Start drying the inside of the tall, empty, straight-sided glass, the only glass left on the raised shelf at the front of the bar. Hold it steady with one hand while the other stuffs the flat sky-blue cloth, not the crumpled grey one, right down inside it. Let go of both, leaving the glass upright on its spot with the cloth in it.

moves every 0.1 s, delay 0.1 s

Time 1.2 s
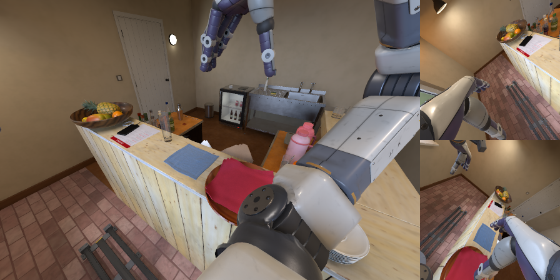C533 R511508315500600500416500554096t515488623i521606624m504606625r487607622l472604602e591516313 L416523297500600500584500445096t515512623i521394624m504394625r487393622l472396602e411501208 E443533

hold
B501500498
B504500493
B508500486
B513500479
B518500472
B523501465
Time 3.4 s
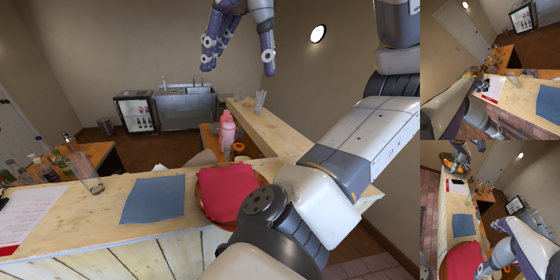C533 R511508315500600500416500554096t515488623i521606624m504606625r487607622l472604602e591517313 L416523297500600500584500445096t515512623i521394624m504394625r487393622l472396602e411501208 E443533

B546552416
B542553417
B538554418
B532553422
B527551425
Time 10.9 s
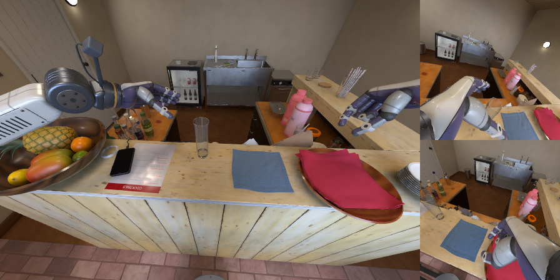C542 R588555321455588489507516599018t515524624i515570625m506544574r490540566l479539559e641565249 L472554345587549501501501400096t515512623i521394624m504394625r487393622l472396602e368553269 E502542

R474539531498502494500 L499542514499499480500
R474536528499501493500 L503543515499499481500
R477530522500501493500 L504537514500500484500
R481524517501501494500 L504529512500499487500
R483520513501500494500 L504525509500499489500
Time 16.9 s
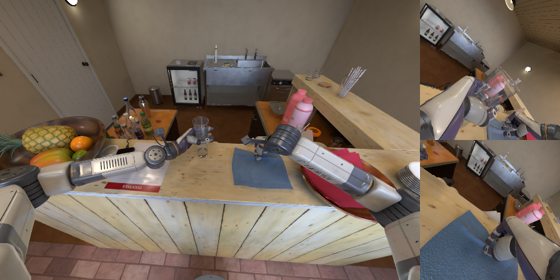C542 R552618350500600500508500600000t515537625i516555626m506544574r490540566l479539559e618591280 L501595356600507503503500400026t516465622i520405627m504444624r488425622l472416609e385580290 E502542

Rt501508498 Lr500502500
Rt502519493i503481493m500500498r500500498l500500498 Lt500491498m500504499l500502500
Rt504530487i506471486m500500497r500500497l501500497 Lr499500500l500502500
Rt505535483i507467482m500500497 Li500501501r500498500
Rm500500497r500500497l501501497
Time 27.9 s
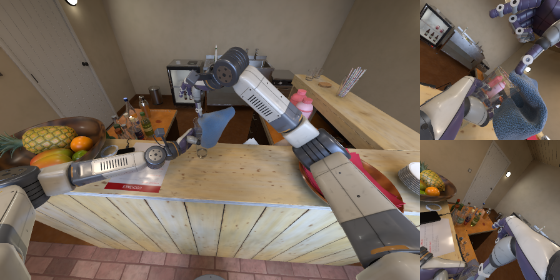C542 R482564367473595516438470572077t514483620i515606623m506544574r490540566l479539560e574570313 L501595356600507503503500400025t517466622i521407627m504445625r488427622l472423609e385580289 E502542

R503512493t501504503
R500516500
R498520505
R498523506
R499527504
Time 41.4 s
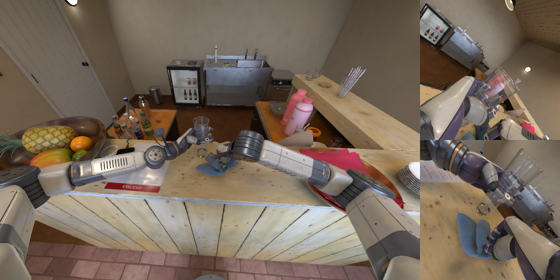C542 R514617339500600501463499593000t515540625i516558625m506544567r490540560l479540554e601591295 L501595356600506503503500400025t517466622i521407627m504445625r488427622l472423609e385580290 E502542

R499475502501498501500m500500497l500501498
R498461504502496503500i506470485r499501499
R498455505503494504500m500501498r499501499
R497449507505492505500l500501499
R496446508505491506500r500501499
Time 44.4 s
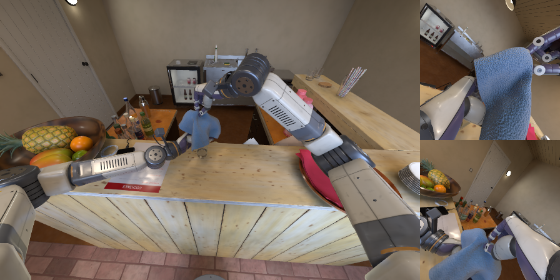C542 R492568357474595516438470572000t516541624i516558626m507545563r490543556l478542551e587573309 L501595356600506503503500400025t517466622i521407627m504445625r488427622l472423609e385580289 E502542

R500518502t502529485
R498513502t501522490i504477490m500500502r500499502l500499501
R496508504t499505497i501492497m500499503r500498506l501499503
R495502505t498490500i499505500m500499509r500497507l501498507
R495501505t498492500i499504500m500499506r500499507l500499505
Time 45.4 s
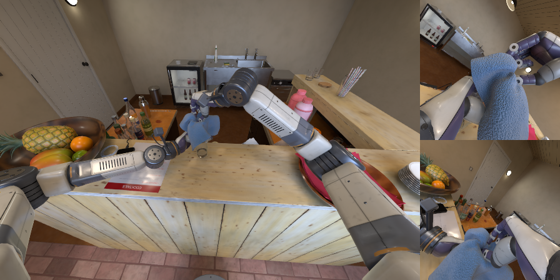C542 R488574361473595517438470572007t516527624i517555621m507544572r490540566l479539558e584577309 L500595357600506504504499400025t518465622i521406627m504444625r488427622l472423609e385580289 E502542

R495506507t499486499i499516501
R496504506t500482498i501506501
R496505505t500481498i500501501
R495506505t501483498
R495508506t501487498i500506500
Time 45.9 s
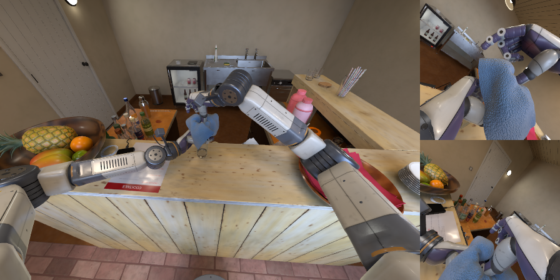C542 R486576364473595517438470572051t514500622i515589625m507544574r490540566l478539559e581577310 L501595356600507503503500400025t516466622i521406627m504444625r488427622l472423609e385580290 E502542

R496509506t500489498i500506500
R496510505t501493499i501507500
R496510505t501492499i500507500
R495511505t501497500
R496511505t500496499i500507498
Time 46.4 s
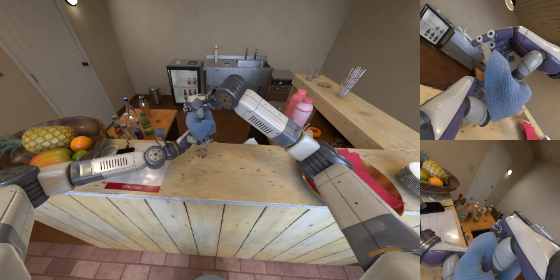C542 R483581366474595517438470572072t516484621i515599625m507544574r490540566l478539559e579579310 L501595356600507503503500400025t517466622i521407627m504444625r488427622l472423609e385580290 E502542

R496511505t500501500
R498507504t500503501
Rt500506502
Rt500508503
Rt501509503
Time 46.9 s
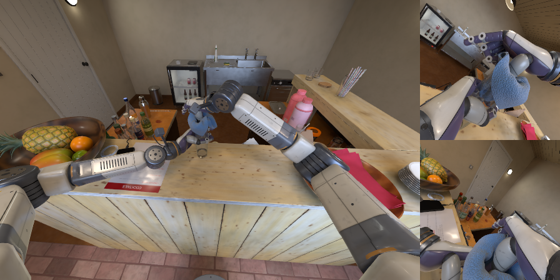C542 R482584368474595516438470572078t516482620i515606623m507544574r490540566l478539559e578581310 L501595356600507503503500400025t517466622i521406627m504444625r488427622l472423609e385580289 E502542

Rt502509503
Rt502508503
Rt502508503
Rt501508502
Rt501508502
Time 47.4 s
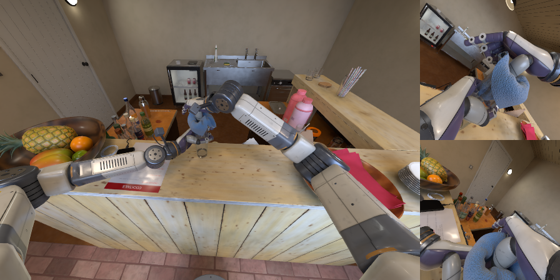C542 R482584368474595517438470572074t518486622i515606623m507544574r490540566l478539559e578581309 L501595356600506503503500400025t517465622i521406627m504444625r488427622l472423609e385580289 E502542

Rt502507502
Rt501507502
R499500500
Rt500508502
hold
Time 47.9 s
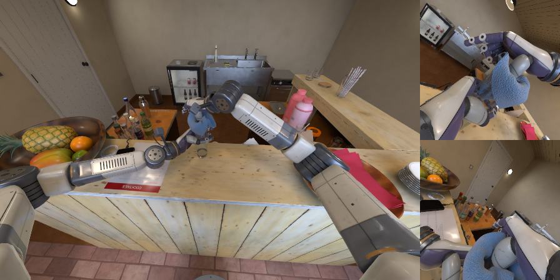C542 R482584368474595516437470572072t518488623i515606623m507544574r490540566l478539559e578581309 L501595356600506503503500400025t517465622i521406627m504444625r488427622l472423609e385580289 E502542

hold
Rt501507501
Rt500505500
Rt500503500
Lt499489497i500503501m500505498
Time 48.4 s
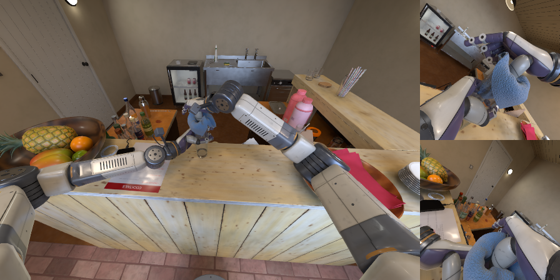C542 R482584368474595516437470572070t518490623i515606623m507544574r490540566l478539559e578581309 L501595356600506503503500400025t517465622i521406627m504444625r488427622l472423609e385580289 E502542

Rt501502500
Rt501504501
hold
hold
hold
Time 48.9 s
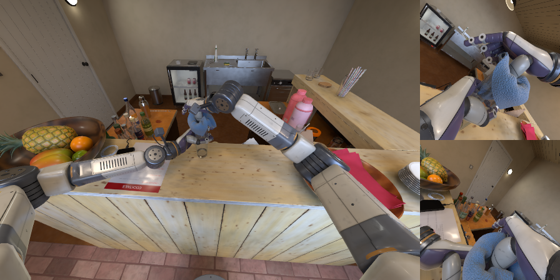C542 R482585368474595516438470572072t518488622i515606623m507544574r490540566l478539559e578581309 L501595356600506503503500400027t516467622i521404627m504446624r488427622l472423609e385580289 E502542

Rt500505501
hold
Rt499504501
Rt499504501
hold
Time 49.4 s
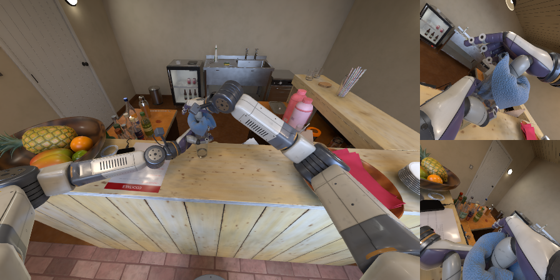C542 R482585368474595516438470572071t518489622i515606623m507544574r490540566l478539559e578581309 L501595356600506503503500400027t516467622i521404627m504446624r488427622l472423609e385580289 E502542

Rt499505501
hold
Rt498504501
R498494502
R498487503
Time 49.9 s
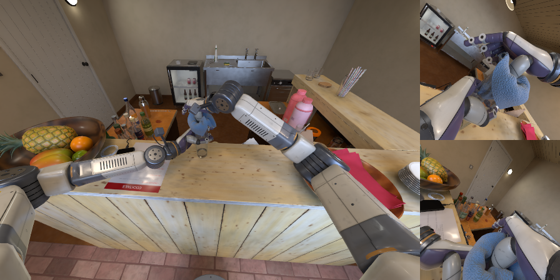C542 R482585368474595516438470572071t517489622i515606623m507544574r490540566l478539559e578581309 L501595356600506503503500400027t516467622i521404627m504446624r488427622l472423609e385580289 E502542

R498479502e498485505
R498475501
R499480500t499505500
R500489501500501501500
R500497501t499504501
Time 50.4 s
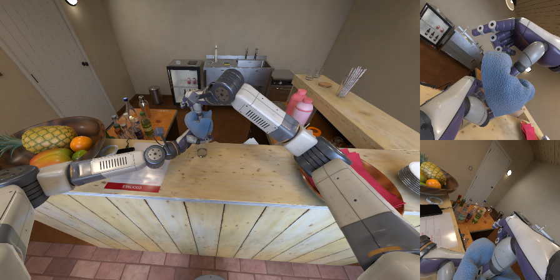C542 R481576368474595517438470572071t516489622i515606623m507544574r490540566l478539559e577575311 L501594356600506503503500400027t516467622i521404627m504446624r488427622l472424609e385580289 E502542

hold
Rt499504501
hold
hold
hold
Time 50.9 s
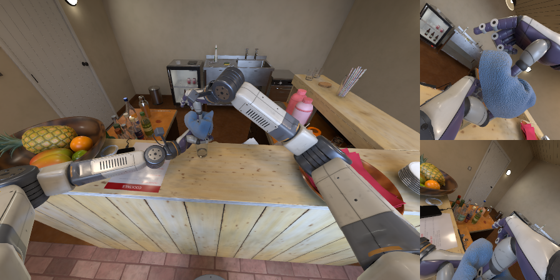C542 R482576368473595517438470573071t515489622i515606623m507544574r490540566l478539559e577575311 L501594356600506503503500400027t516467622i521404627m504446624r488427622l472424609e385580289 E502542

hold
hold
hold
hold
hold
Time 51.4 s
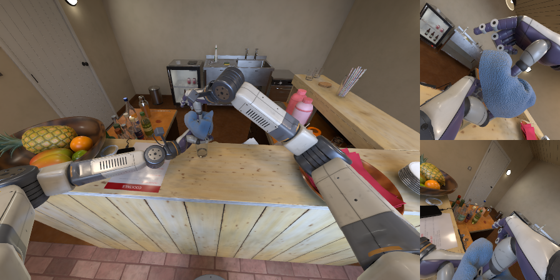C542 R482576368473595517438470573070t515489622i515606623m507544574r490540566l478539559e577575311 L501594356600506503503500400027t516467622i521404627m504446624r488427622l472424609e385580289 E502542

hold
hold
hold
hold
hold
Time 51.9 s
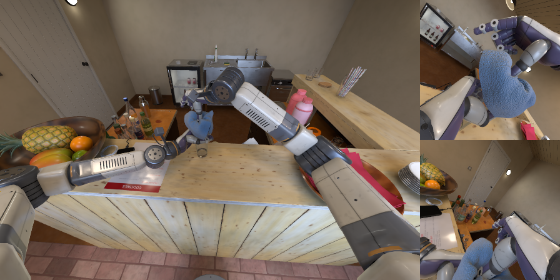C542 R482576368473595517438470573070t515489622i515606623m507544574r490540566l478539559e577575311 L501594356600506503503500400027t516467622i521404627m504446624r488427622l472424609e385580289 E502542

hold
hold
hold
hold
hold
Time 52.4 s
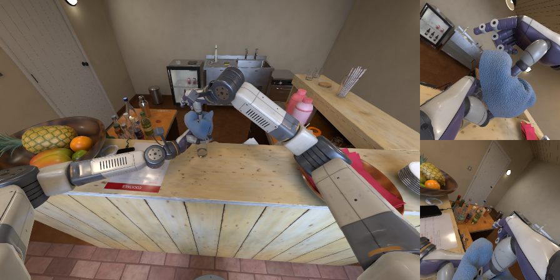C542 R482576368473595517438470573070t515489622i515606623m507544574r490540566l478539559e577575311 L501594356600506503503500400027t516467622i521404627m504446624r488427622l472424609e385580289 E502542

Rt500504501
hold
hold
Rt500504501
hold
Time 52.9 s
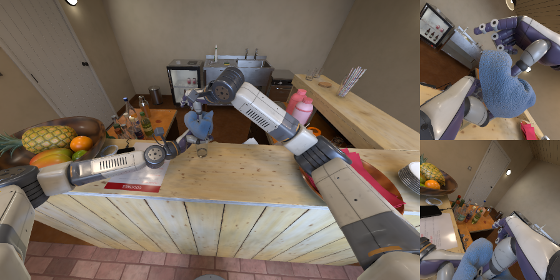C542 R482576368473595517438470573071t515489622i515606623m507544574r490540566l478539559e577575311 L501594356600506503503500400027t516467622i521404627m504446624r488427622l472424609e385580289 E502542

hold
hold
hold
hold
hold
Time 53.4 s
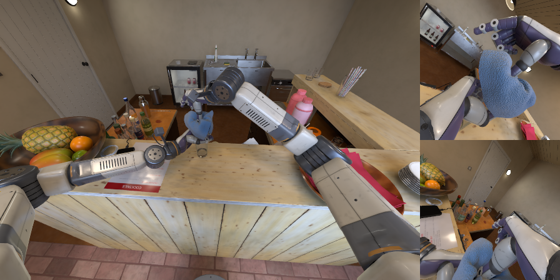C542 R482576368473595517438470573071t515489622i515606623m507544574r490540566l478539559e577575311 L501594356600506503503500400027t516467622i521404627m504446624r488427622l472424609e385580289 E502542

hold
R499510501500499500500
R498521501
R499528501
R500526500501500500500
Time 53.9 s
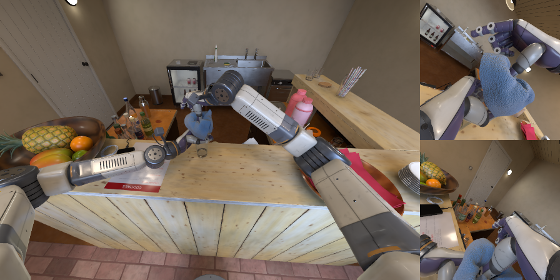C542 R481579368473595516438470572071t515489622i515606623m507544574r490540566l478539559e577577311 L501594356600506503503500400027t516467622i521404627m504446624r488427622l472424609e385580289 E502542

R503515497
R505503495
R505493494
R505490495
R503492496
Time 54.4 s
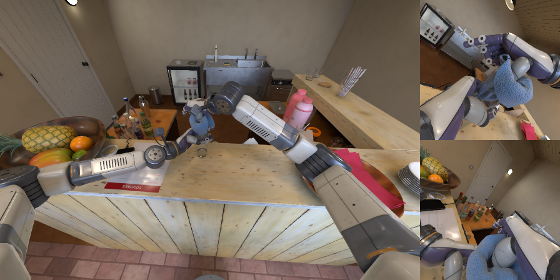C542 R483585367474595517437470572069t515491623i515606623m507544574r490540566l478539559e579581309 L501595356600507503503500400027t516467622i521404627m504446624r488427622l472423609e385580289 E502542

hold
hold
hold
hold
Rt501500500
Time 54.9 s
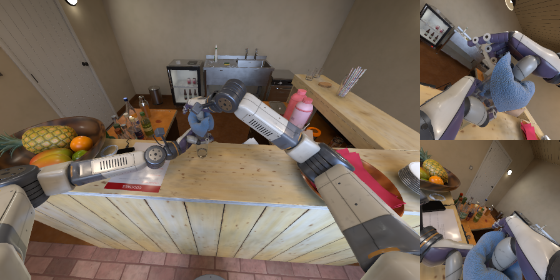C542 R484583366473595517438470572067t515493623i515606623m507544574r490540566l478539559e580580309 L501595356600507503503500400027t516467622i521404627m504446624r488427622l472423609e385580290 E502542

hold
hold
hold
hold
R500501501
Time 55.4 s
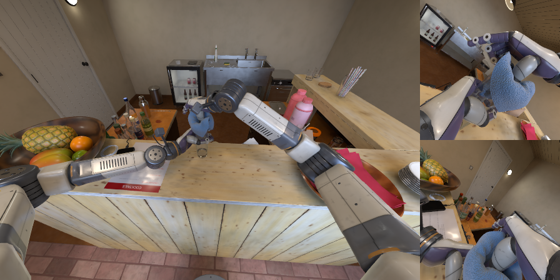C542 R484583366473595517438470572067t516493623i515606623m507544574r490540566l478539559e580580309 L501595356600507503503500400027t516467622i521405627m504446624r488427622l472423609e385580290 E502542

R499503502
R499506503
R499507503499500500500
R499507504
R498506504
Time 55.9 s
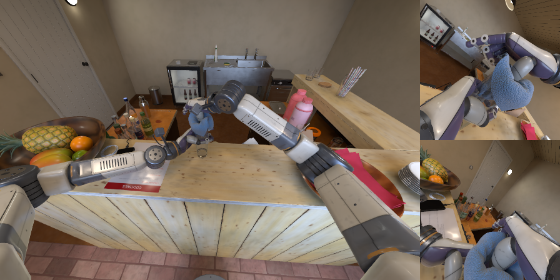C542 R483584367474595516438470572068t516492623i515606623m507544574r490540566l478539559e579581309 L501595356600507503503500400027t516467622i521404627m504446624r488427622l472423609e385580290 E502542

R498506503t500501500
R499507503
R500508503
R500508503
R500508502
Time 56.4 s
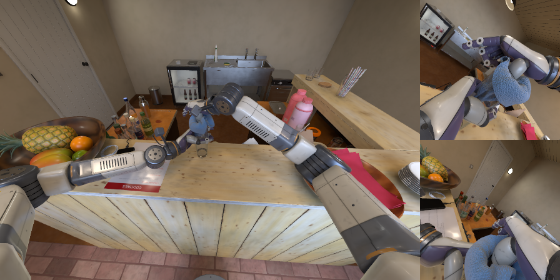C542 R483586368474595516437471572069t517491623i515606623m507544574r490540566l478539559e579582309 L501595356600507503503500400027t516467622i521404627m504446624r488427622l472423609e385580290 E502542

R499508502
R499508502
R500508502
R500507501t498503501
hold
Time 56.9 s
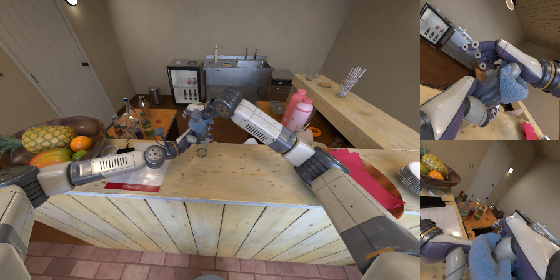C542 R482589368474595516438471572070t517490623i515606623m507544574r490540566l478539559e579583309 L501594356600506503503500400027t516467622i521404627m504446624r488427622l472423609e385580290 E502542

hold
hold
hold
Rt498503500
hold
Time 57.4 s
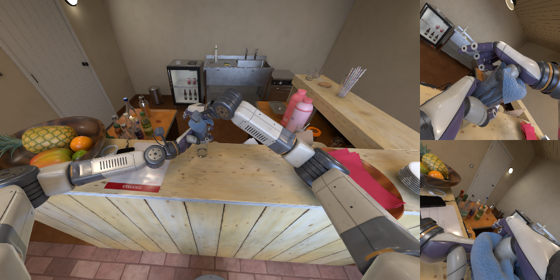C542 R482590368474595516438471572071t516489623i515606623m507544574r490540566l478539559e579584308 L501594356600506503503500400027t516467622i521404627m504446624r488427622l472423609e385580290 E502542

hold
hold
hold
Rt498502500
hold
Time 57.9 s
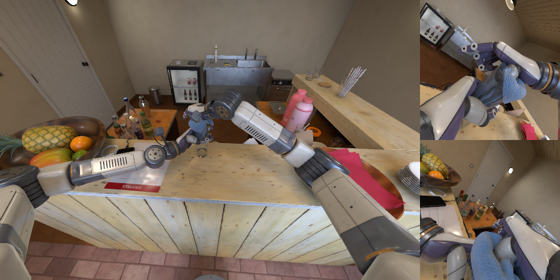C542 R482590368474595516438471572070t516490622i515606623m507544574r490540566l478539559e579584308 L501594356600506503503500400027t516467622i521404627m504446624r488427622l472423609e385580290 E502542

hold
Rt497502500
hold
hold
hold
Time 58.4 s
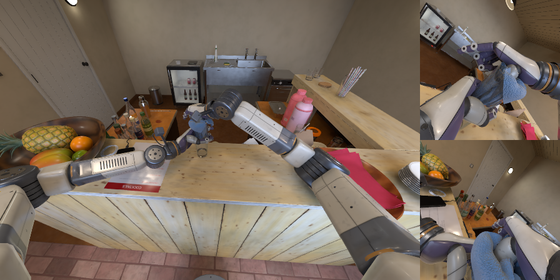C542 R482590368474595516438471572070t516490622i515606623m507544574r490540566l478539559e579584308 L501594356600506503503500400027t516467622i521404627m504446624r488427622l472423609e385580290 E502542

hold
hold
hold
hold
hold
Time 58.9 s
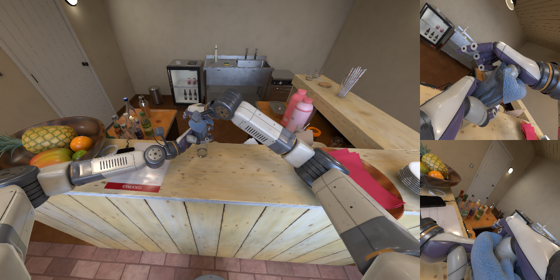C542 R482590368474595516438471572070t516490622i515606623m507544574r490540566l478539559e579584308 L501594356600506503503500400027t516467622i521404627m504446624r488427622l472423609e385580290 E502542

hold
hold
hold
hold
hold
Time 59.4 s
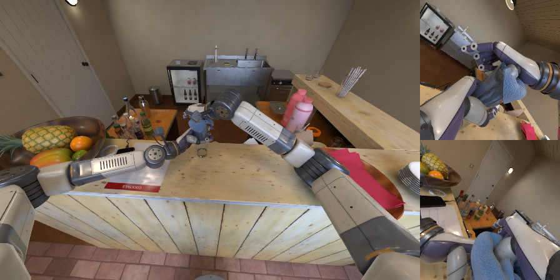C542 R482590368473595516438471572070t516490622i515606623m507544574r490540566l478539559e579584308 L501594356600506503503500400027t516467622i521404627m504446624r488427622l472423609e385580290 E502542

hold
hold
hold
hold
hold
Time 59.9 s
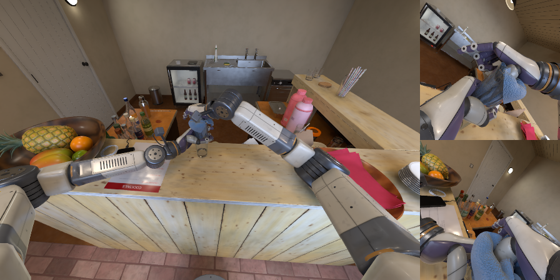C542 R482590368474595516438471572070t516490622i515606623m507544574r490540566l478539559e579584308 L501594356600506503503500400027t516467622i521404627m504446624r488427622l472423609e385580290 E502542

R502501499
R503499496501500501500t497503500
R503493496
R502486497
R501478498 L500500500500500500500
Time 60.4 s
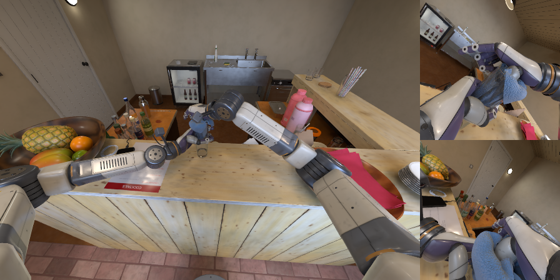C542 R483590367473595516438470572069t514491622i515606623m507544574r490540566l478539559e580584308 L501595356600507503503500400027t516467622i521404627m504446624r488427622l472423609e385580290 E502542

R500476499t499501501
R500483499t500501501
R500493500
Rt501501500
Rt501500500
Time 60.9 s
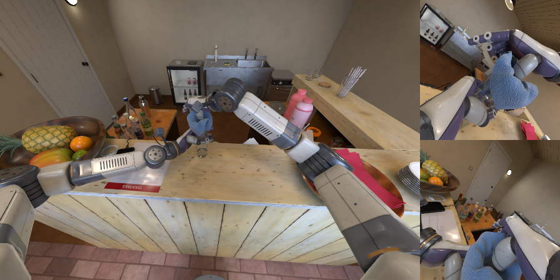C542 R483582366473595517438469572068t513492623i515606623m507544574r490540566l478539559e580580309 L501595356600507503503500400027t516467622i521404627m504446624r488427622l472423609e385580290 E502542

Rt501500500 L500500500
Rt501500500
Rt501500500
Rt501500500
Rt501500500
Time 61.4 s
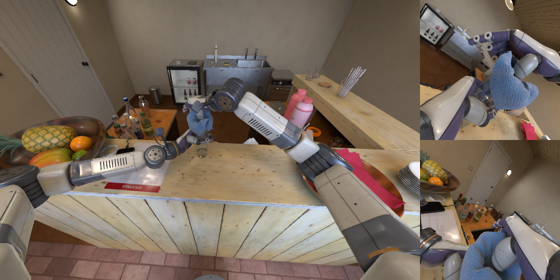C542 R483582366473595517438469572068t515492623i515606623m507544574r490540566l478539559e579580309 L501595356600507503503500400027t516467622i521404627m504446624r488427622l472423609e385580289 E502542

hold
hold
Rt501501500
hold
hold
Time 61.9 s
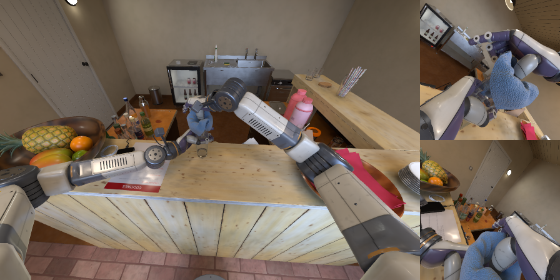C542 R483582366473595517438469572068t516491623i515606623m507544574r490540566l478539559e579580309 L501595356600507503503500400027t516467622i521404627m504446624r488427622l472423609e385580289 E502542

Rt501500500
hold
hold
R499488500
R498476500500500499500e496481506
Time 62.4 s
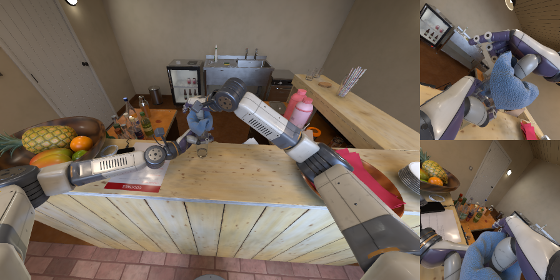C542 R483582366473595517438469572068t516492622i515606623m507544574r490540566l478539559e579580309 L501595356600507503503500400027t516467622i521404627m504446624r488427622l472423609e385580289 E502542

R497468501
R498471502t500501500
R499481501
hold
Rt499500500
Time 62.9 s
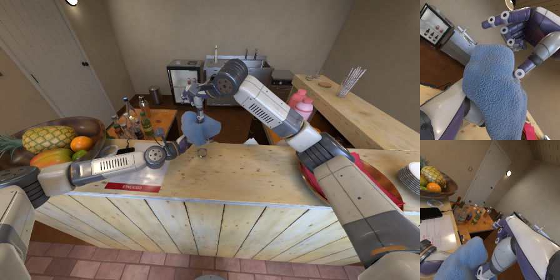C542 R483570367474595517438470572068t516492622i515606623m507544574r490540566l478539559e577572312 L501595356600507503503500400027t516467622i521404627m504446624r488427622l472423609e385580289 E502542

hold
hold
hold
hold
hold
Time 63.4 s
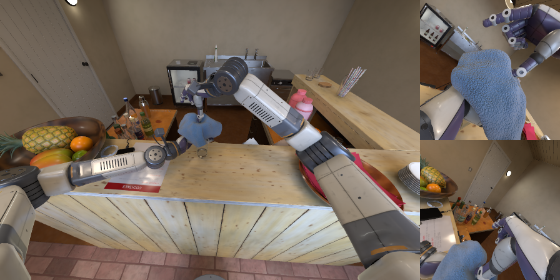C542 R483570366474595517438470572068t516491622i515606623m507544574r490540566l478539559e577572312 L501595356600507503503500400027t516467622i521404627m504446624r488427622l472423609e385580289 E502542

hold
hold
hold
hold
hold
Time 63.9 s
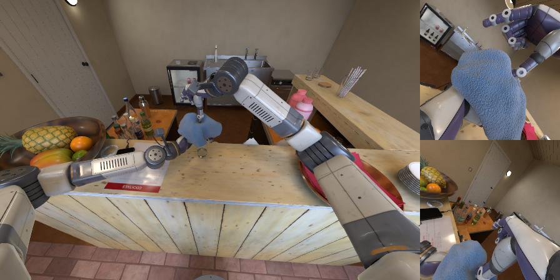C542 R483570366474595517438470572068t516491622i515606623m507544574r490540566l478539559e577572312 L501595356600507503503500400027t516467622i521404627m504446624r488427622l472423609e385580289 E502542

hold
hold
hold
hold
hold
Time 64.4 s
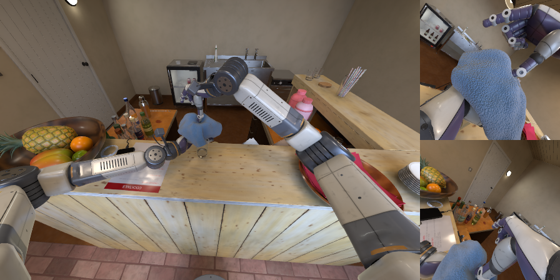C542 R483570367474595517438470572068t516491622i515606623m507544574r490540566l478539559e577572312 L501595356600507503503500400027t516467622i521404627m504446624r488427622l472423609e385580289 E502542

hold
hold
hold
hold
Rt500501500
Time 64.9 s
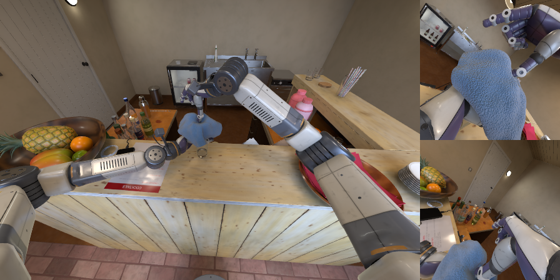C542 R483570367474595517438470572068t516491622i515606623m507544574r490540566l478539559e577572312 L501595356600507503503500400027t516467622i521404627m504446624r488427622l472423609e385580289 E502542

hold
hold
hold
hold
hold
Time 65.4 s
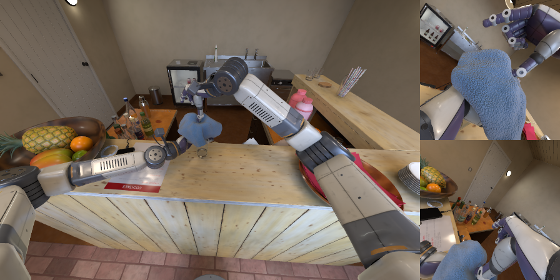C542 R483570366474595517438470572068t516492622i515606623m507544574r490540566l478539559e577572312 L501595356600507503503500400027t516467622i521404627m504446624r488427622l472423609e385580289 E502542

hold
hold
hold
hold
hold
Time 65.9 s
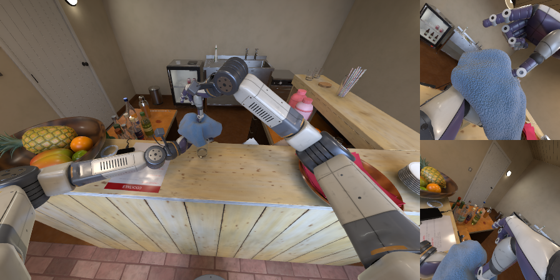C542 R483570366474595517438470572068t516492622i515606623m507544574r490540566l478539559e577572312 L501595356600507503503500400027t516467622i521404627m504446624r488427622l472423609e385580289 E502542

Rt501500500
hold
hold
hold
hold
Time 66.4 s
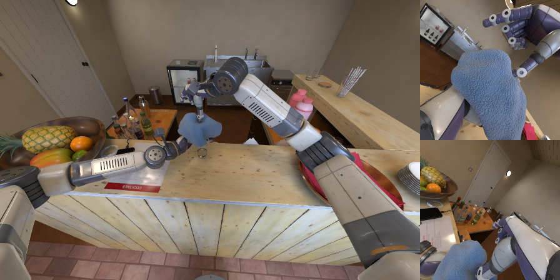C542 R483570367474595517438470572068t516492622i515606623m507544574r490540566l478539559e577572312 L501595356600507503503500400027t516467622i521404627m504446624r488427622l472423609e385580289 E502542

hold
hold
hold
hold
hold
